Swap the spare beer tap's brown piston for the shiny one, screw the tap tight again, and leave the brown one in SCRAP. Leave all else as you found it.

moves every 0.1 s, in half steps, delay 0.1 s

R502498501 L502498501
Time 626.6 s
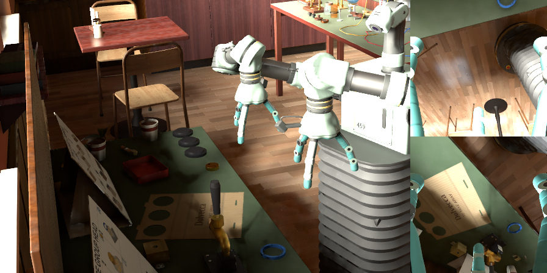C522 R525678702500600500553500415142t500418647i571541647m429541647e511641767 L560667603500600500447500585142t500582647i571459647m429459647e628624593

R502494501 L502494501
R502482501e500486497 L502482501e494486501
R502466501e500470497 L503466502e494470501
R503448502e500452497 L503448502e494454501
R503438502e501444498 L503438502e495446504
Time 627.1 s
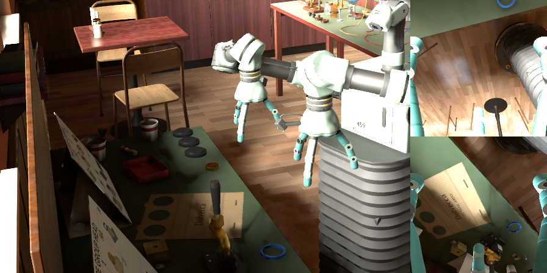C522 R525676701500600500553500415142t500418647i571541647m429541647e511639767 L560664603500600500447500585142t500582647i571459647m429459647e628622593

R503438502e501442498 L502438501e494444505
R502442501e500448497 L502442501e492448504
R502446501e500450497 L502446501e493450503
R502448501e500452497 L502448501e494452501
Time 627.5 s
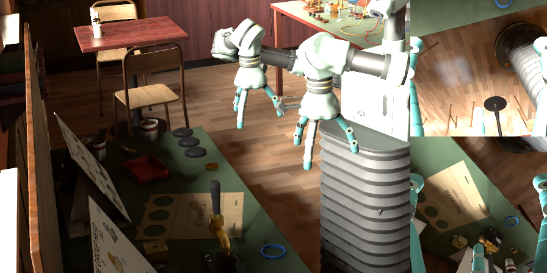C522 R525664702500600500553500415142t500418647i571541647m429541647e511626767 L560653603500600500447500585142t500582647i571459647m429459647e628610594

R502450501e500452497 L502450501e494452501
R502450501e500452497 L503448502e494452501
R502450501e500452497 L503448502e494452501
R502448501e500452497 L502448504e494452501
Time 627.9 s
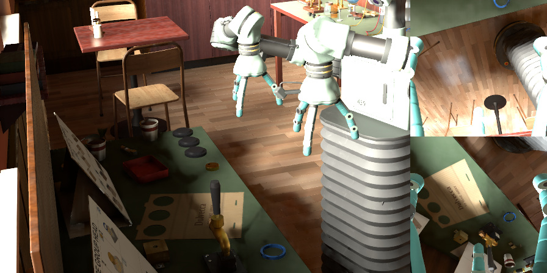C522 R525657702500600500553500415142t500418647i571541647m429541647e511620767 L560645603500600500447500585142t500582647i571459647m429459647e628603594

R503456502e497458498 L500456503e494458498
R503470502e497470498 L502470501e493468495
hold
hold
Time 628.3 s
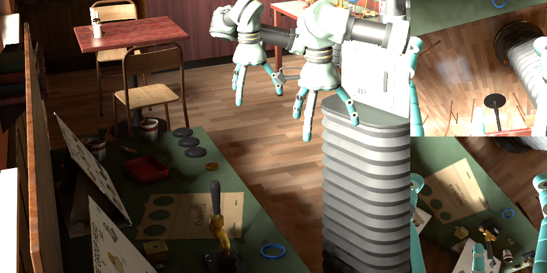C522 R525649702500600500553500415142t500418647i571541647m429541647e511611767 L560637603500600500447500585142t500582647i571459647m429459647e628594593

R502498501
hold
L502494504
hold
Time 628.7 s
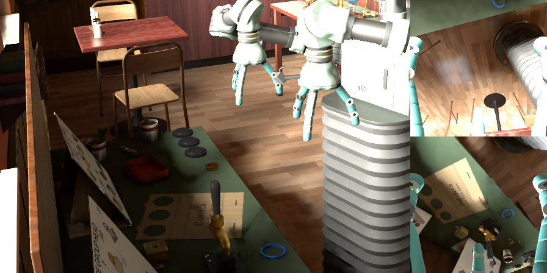C522 R525649701500600500553500415142t500418647i571541647m429541647e511611767 L560637602500600500447500585142t500582647i571459647m429459647e628595593

R497496510503502502500t500507500i494496500m506496500 L497502510504500498500t500492500i493504500m507504500
R487494525511508508500t500512500i490494500m510494500 L487516525512502494500t500488500i489506500m511506500
R472492546524516517500t500511500i490494500m510494500 L474536548524504487500t500489500i490506500m510506500
R457488570539524525500t500509499i491495499m509495499 L459556572537506479500t500491500i491505500m509505500
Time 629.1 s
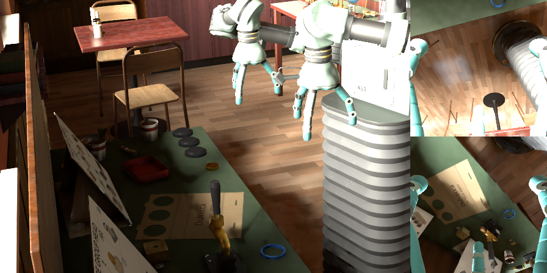C522 R524648704498600504551505414129t500427647i563536647m437536647e512608768 L559639605502600504447498585128t500572647i562464647m438464647e624596594

R449488586548530529500t500506500i491495500m509495500 L449572589545506475500t500494500i490506500m510506500
R443486594555532529500t500505500i490495500m510495500e544402504 L443580597551508473500t500495500i490506500m510506500
R439488596556534528500t500505500i490494500m510494500e547402492 L450572592547506475500t500495500i491506500m509505500
R439486596559534524500t500507500i490494500m510494500e547410479 L461556573537506479500t500493500i490506500m510506500
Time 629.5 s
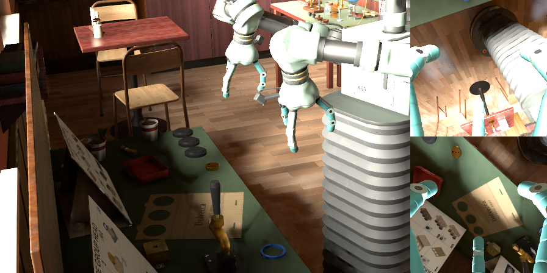C522 R514647719485593534532537413106t500436647i552530647m448530647e519593769 L550651621518594530449483584105t500564647i551471647m449471647e607607598

R446488589554530521500t500508500i490494500m510494500 L478534548524504487500t500492500i490506500m510506500
R460490570544524514500t500508500i496498500m504498500 L490516525t500492500i490505500m510506500
R475492546529516511500t500508500i496498500m504498500 Lt500492500i490506500m510506500
R489494522t500509500 Lt500491500i489506500m510506500
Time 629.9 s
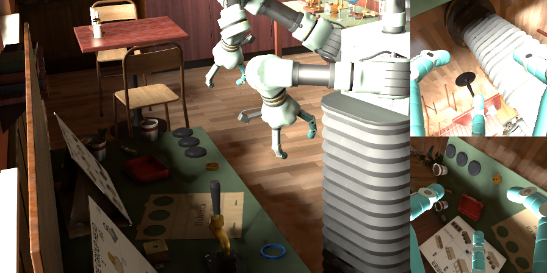C522 R505645735485576563512565425086t500445647i542524647m458524647e524583766 L546658629527587542449475583082t500555647i540477647m460477647e601612601

R499496509506502502500t500499500i496498500m504498500 Lt500492500i489506500m511506500
Rt500511499i481489496m519489496 Lt500489500i495503500m505503500
Rt500501500i498499500m502499500 Lt500488500i496502500m504502500
Rt500516498i487493497m513493497 Lt500488500
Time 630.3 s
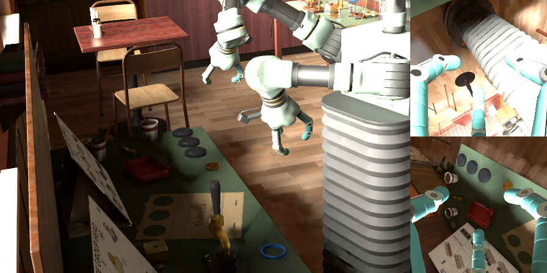C522 R504644737485573567510568428064t500454647i532519646m468518646e524583765 L545658629526587542450475583058t500543647i530483647m470483647e601612601

Rt500499500i509505501m491505501 Lt500497499i494504498m507504498
R503498500 Lt500488496i482510493m518510493
R504498501 L508496503t500495499i496502499m504502499
R504496501 Lt500498501i505497502m495497502
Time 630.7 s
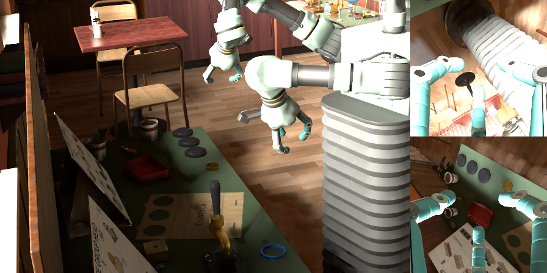C522 R504644737485573567510568428071t500455646i537521646m463521646e524583765 L545658629526587542449475583034t500531645i519489644m481489643e601612601

R504496501
R504496501 L504496501
hold
hold
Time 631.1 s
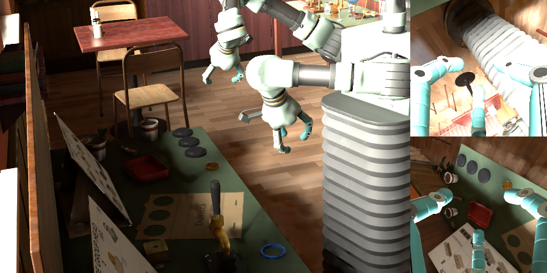C522 R504644737485573567510568428075t500454646i539523646m461523646e524583765 L546657629526587542450475583046t500532647i526485647m474485647e601612601

L503498502
B503502497
B511506491
B520511483
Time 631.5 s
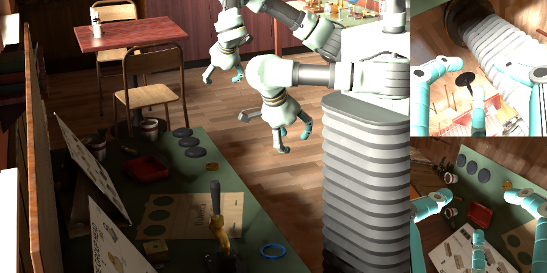C522 R504644737485573567509568427075t500454646i539523646m461523646e524583765 L545657629526587542450475583047t500532647i527484647m473484647e599612600

B530516476
B537520470
B544524464
B549526460
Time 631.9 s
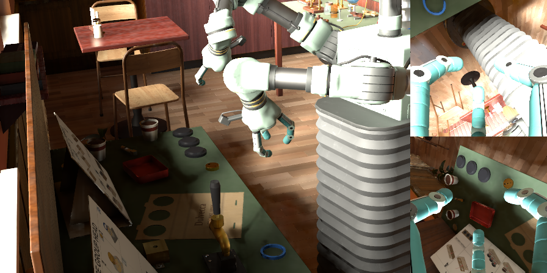C522 R497645733491573568504568427075t500454646i539523646m461523646e519583759 L529658622530587540457475587047t500532647i527484647m473484647e582612590

B552527458
B552527458
B550527458
B547525461
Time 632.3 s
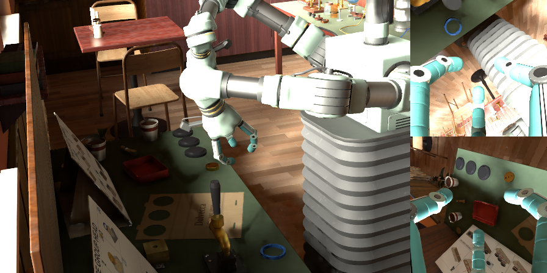C522 R487644729499573568495568427075t500454646i539523646m461523646e513583753 L506657615534587536467475591047t500532647i527484647m473484647e555612577

B543522465
B536519471
B528515477
B518511484
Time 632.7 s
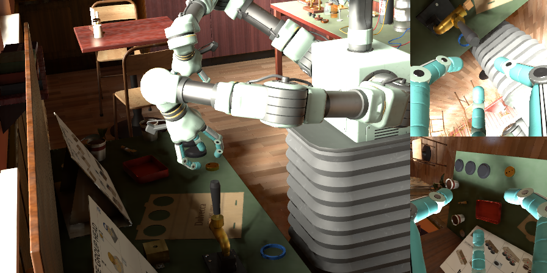C522 R479645727505573568489568428075t500454646i539523646m461523646e508583749 L489658612538587533475475594047t500532647i527484647m473484647e534612569

B509505492
hold
hold
hold
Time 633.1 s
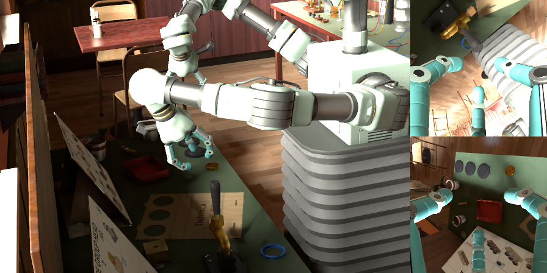C522 R480644728505573568488568428075t500454646i539523646m461523646e507582749 L487657612538587532477475594047t500532647i527484647m473484647e531612568

hold
hold
hold
hold
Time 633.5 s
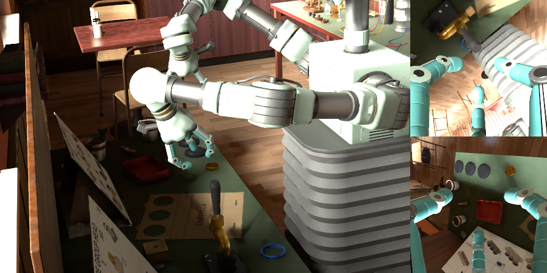C522 R479644728506573568488568428075t500454646i539523646m461523646e507583749 L486657613538587532477475594047t500532647i527484647m473484647e531612569

hold
hold
hold
hold
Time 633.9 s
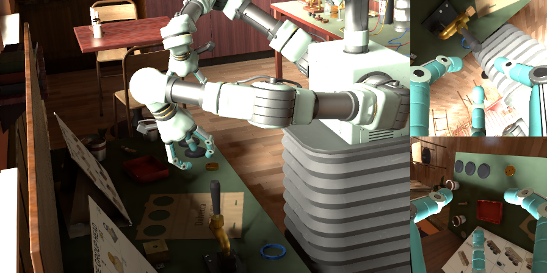C522 R479644728506573568488568428075t500454646i539523646m461523646e507583749 L487657613538587532477475594047t500532647i527484647m473484647e531612569

R500510486493496500500t500503500i498499500m502499500 L502516504500512500500
R501522471484492498500t500511500i491495500m509495500 L499536509500526500500
R499542453473486496500t500512500i490494500m510494500 L498564516500548500500
R497554442466482496500t500512500i490494500m510494500 L494580523500560500500
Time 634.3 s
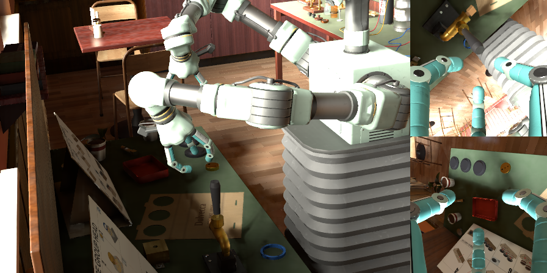C522 R479648723503578562491562422060t500463647i533519646m467519646e504587750 L486663613542587527489475596047t500532647i527484647m473484647e528613573

R497564432460480494500t500511500i490494500m510494500 L494594525500570500500
R498566427457480494500t500504499i495497499m505497499 L494598525500572500500
R496566426457478494500t500515495i482489493m518489493 L497598525500572500500
R497564424459478495500t500501500i498499500m502499500 L498594523500570500500
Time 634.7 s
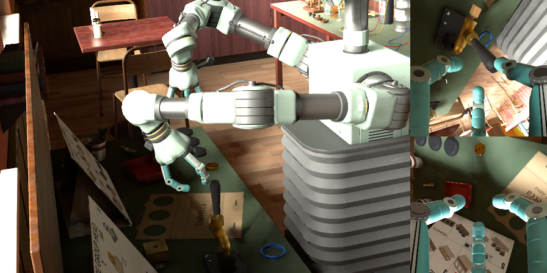C522 R477660710500591542504542409036t500474645i522513645m478513645e498601753 L485680617550586507531475592047t500532647i527484647m473484647e521619585

R499564426459478495500t500511496i486492494m514492494 L499576519500558500500
R499566426457480494500t500496502i505503503m495503503 L501554513499542502500
R496566426457478494500t500506499i493496498m507496498 L501528506500522503500
R497564429459480495500t500494503i508505504m492505504 L503510502
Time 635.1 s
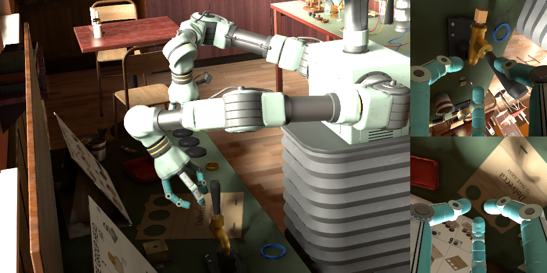C522 R476673697499598518517518403024t500478645i517510644m483510644e493616754 L484691620550586492556475579047t500532647i527484647m473484647e517624593

R497552442466482496500
R500536456475488497500 L504496498500500500500
R500518476
R503506490494498501500
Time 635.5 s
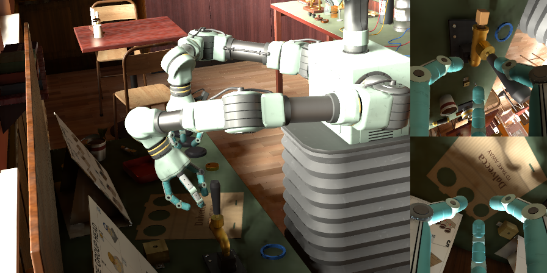C522 R475681687500600501526501403036t500474646i522513646m478513646e492626755 L484692620549587492557475579047t500532647i527484647m473484647e517624594

L506498499
hold
hold
hold
hold
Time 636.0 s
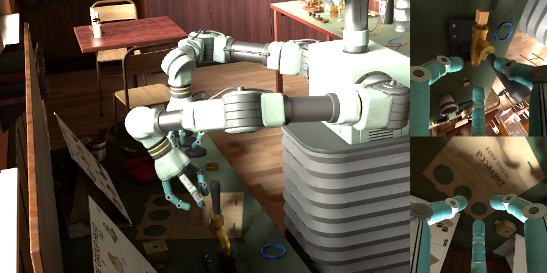C522 R475681687500600500526500403036t500474646i523513647m477513647e492626755 L484692620549587492556475579047t500532647i527484647m473484647e517624593

L513504502500512500500
L525514506500526500500
L540526509500546500500
L552534510500556500500
L552542510500562500500
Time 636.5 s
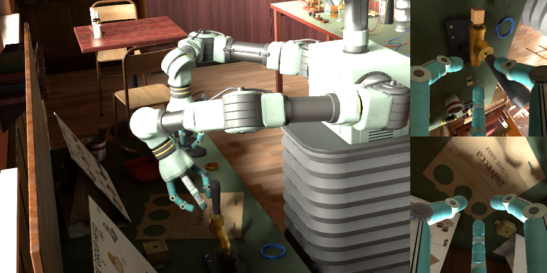C522 R475681687500600500526500403036t500474646i523513647m477513647e492626755 L488695621547587483569475567047t500532647i527484647m473484647e517624593

L545546510500560500500
L529546508500550500500
L517540504500538500500
L506528502502524501500
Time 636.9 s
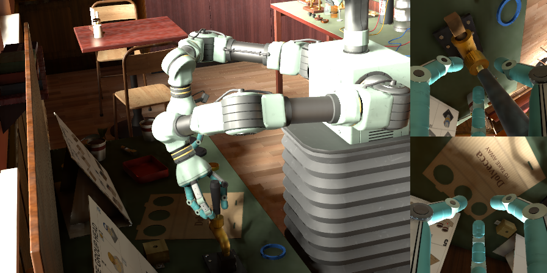C522 R475681687500600500526500403036t500474646i523513647m477513647e492626755 L495702622540586469587475542047t500532647i527484647m473484647e517625593

L503518500502514501500
hold
L504502498500502500500
hold
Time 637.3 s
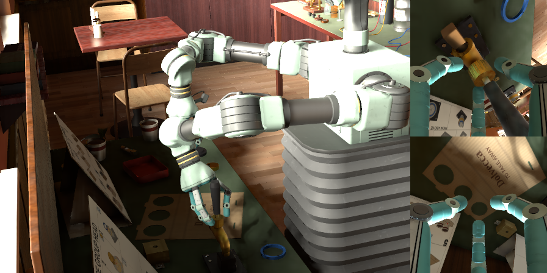C522 R475681687500600500526500403036t500474646i523513647m477513647e492626755 L495707622536587465592475532047t500532647i527484647m473484647e517627594

hold
Lt500491500i493505500m508505500
L507498497t500496499i495503499m505503499e500512497
Lt500485495i481511492m519511492
Lt500475487i469518480m531518480
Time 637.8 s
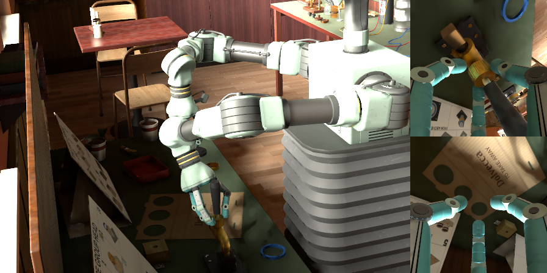C522 R475681687500600500526500403036t500474646i523513647m477513647e492626755 L495707622536587465592475532036t500526646i522487646m478487647e517627594

L503498500t500473486i469518478m533520476
L503498500500498500500t500472484i471517478m532523474
L503496500500490500500t500473485i473517479m531523476
L502496497500478500500t500479489i480513487m525519483
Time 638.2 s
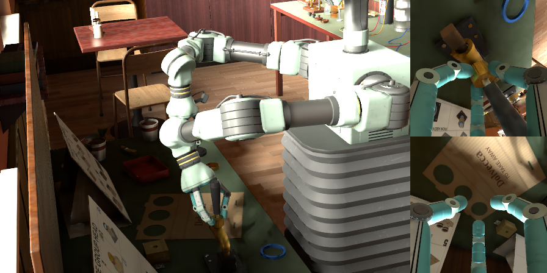C522 R475681687500600500526500403036t500474646i523513647m477513647e492626755 L495707622536587466591475533024t500522645i513491643m483487645e517628593

L502496494500462497500t500477488i479513485m526521481
L503498492500450497500t500473485i475514482m529524477
L503498492500442497500t500470482i471515477m531526473
L503498492498442499500i470514478m529527474
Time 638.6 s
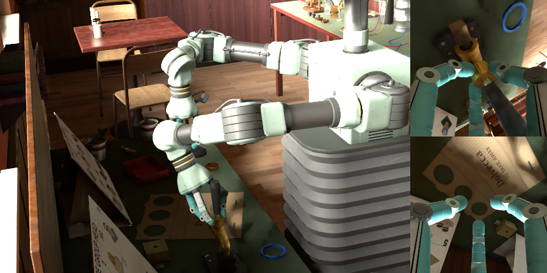C522 R475681687500600500526500403036t500474646i523513647m477513647e492626755 L494707622543587476580475555024t500523645i515495643m486485644e518631590

L505498493498452499500i469512478m526528475
L506498495500464497500m525530476
L505498496500478497500
L507498497i469511478m525531475
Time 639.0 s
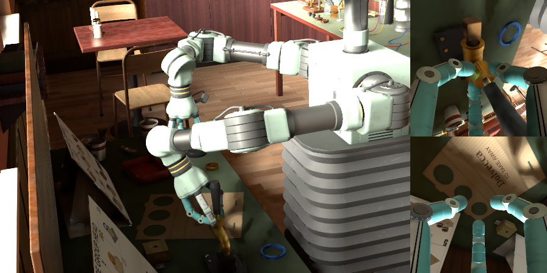C522 R475681687500600500526500403036t500474646i523513647m477513647e492626755 L494707621547587486566475571024t500523645i515494643m486485644e519633587

hold
hold
L507498497501482498500m526531474
L508498496501462498500
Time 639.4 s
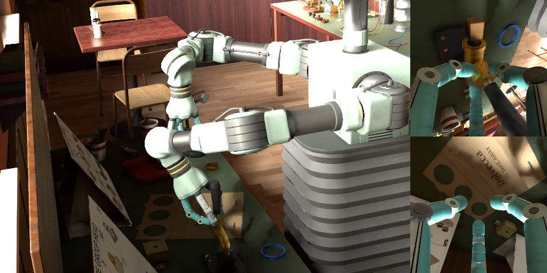C522 R475681687500600500526500403036t500474646i523513647m477513647e492626755 L494707621548587488562476574023t500523645i514494643m484486645e519634586

L509498491501434498500
L510496490500414497500i473512480m529531471
L514496488500400497500t500472483i477514482m533530468
L516496487501396498500i480513484
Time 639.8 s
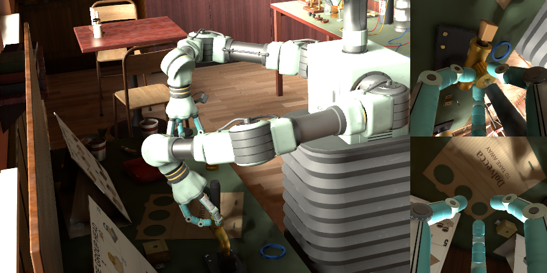C522 R475681687500600500526500403036t500474646i523513647m477513647e492626755 L493707620549587507530476592022t500521644i508491641m479488646e522637579

L519496491501396498500e562562412
L519496494502396497500
L520496497502396497500
L521496498502398497500t500472484i481513485m535530467
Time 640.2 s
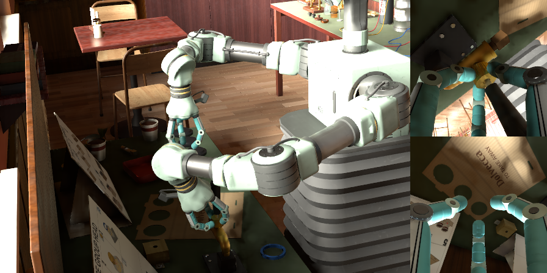C522 R475681687500600500526500403036t500474646i523513647m477513647e492626755 L494707618534587535470475592022t500521644i508492641m479488646e532646563

L520496502501398498500
L521496505501398498500
L520496507503396500500i482513486
L519496511503396500500
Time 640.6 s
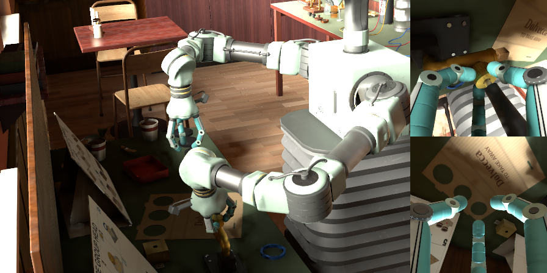C522 R475681687500600500526500403036t500474646i523513647m477513647e492626755 L496707617508587548421476557022t500521644i508492641m479488646e547655550

L518496513503398500500i483512487m535530466
L516496516503398500500
L513496516502398501500
L509496519502398501500t499472483i484512488
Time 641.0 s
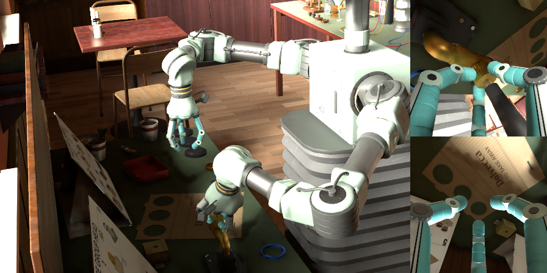C522 R476681687500600501526501403036t500474646i523513647m477513647e492626755 L498707618475587541403476492022t500521644i508492641m479489646e561663543

L508496520502398501500
L503496520503400502500t499472483i485512489m535530465
L502496518502414504500
L497496518500432503500e448490529
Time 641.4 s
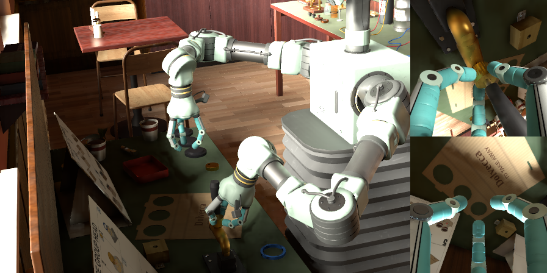C522 R476681687500600501526501403036t500474646i523513647m477513647e492626755 L499707619456587520425476439022t500522644i508492641m479489646e558667546

L496496517500444503500t499472483i486512490m535529466e432430520
L495496514500448503500e417376520
L495496514500442503500t499471483i487511491m535530464e405350538
L494496513499436502500e402360558
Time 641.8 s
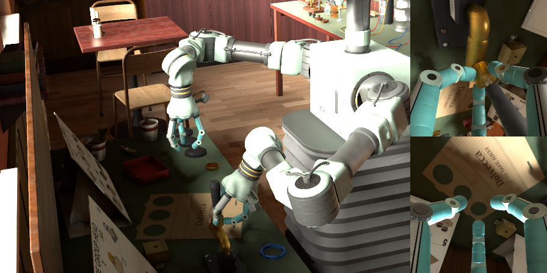C522 R476681687500600501526501403036t500474646i523513647m477513647e492626755 L500707620451587504450476417022t500522644i508493641m480489646e545651550

L492496511499428502500e407396583
L490496510499418502500t499471483i488511492m534529466e416440595
L487496511498406503500e423476598
L486496510499400504500e435496596
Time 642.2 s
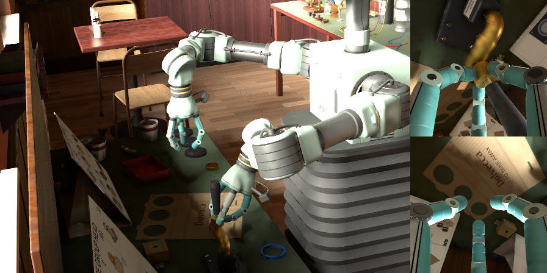C522 R476681687500600500526500403036t500474646i523513647m477513647e492626755 L499707622456587480494475403022t500522644i508492641m480489646e530637566

L485496507498396503500t499471483i489511493m535530465
L484496506499396504500t499471483m535530464
L486498502498400503500t499471483i489511493
L488498499498420503500t499471483
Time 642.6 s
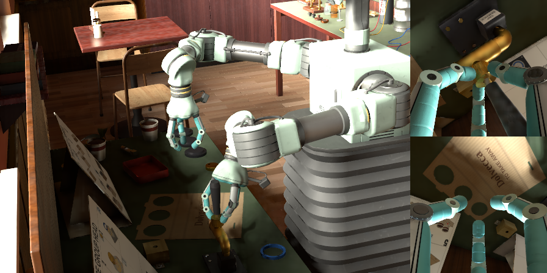C522 R475681688500600500526500403036t500474646i523513647m477513647e492626755 L498707623472587460545475414022t500522644i509492641m480488646e523638577

L491498496499442502500t499471483i490511494
L495496494499468502500t499471483m534530465
Lt499471482i491510494
Lt498471482
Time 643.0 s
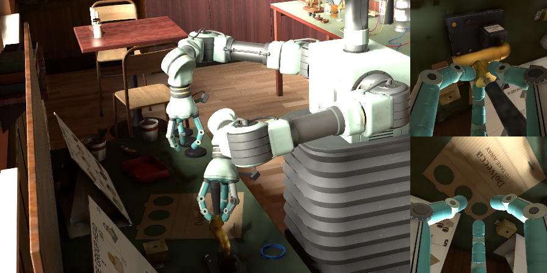C522 R475681688500600500526500403036t500474646i523513647m477513647e492626755 L497707623487587453571475434022t500522645i509492641m481488646e520640584

Lt498471482i491510494m534530464
Lt498471483i492510495
Lt499479489i494507497m527524477
Lt500493497i498502499m508508495
Lt500501500i501500500m499500500
Lt500502500i502499500m498500500
Lt500503500i503499500m497500500
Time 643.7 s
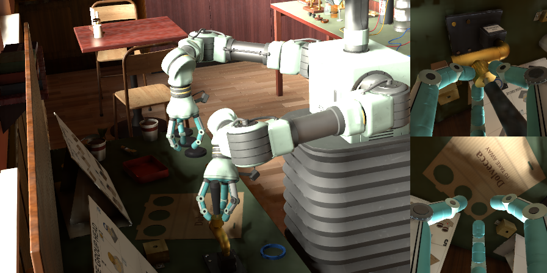C522 R475681687500600500526500403036t500474646i523513647m477513647e492626755 L497706623487587453571475434026t500524645i511492642m480486646e520640584

Lt500504500i505497501m495499500
Lt500506501i512494503m494499500
Li515493504
L503498500t500502501i512495504m498499501
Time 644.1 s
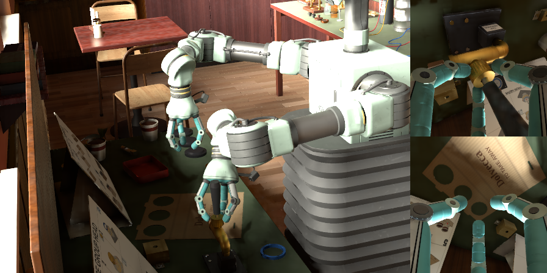C522 R475681687500600500526500403036t500474646i523513647m477513647e492626755 L497707622487587452571475435038t500529645i519488643m475485646e520640584

Li505498503
Li501500501
Lt500501500
L503498500500506500500
L504496498500524500500
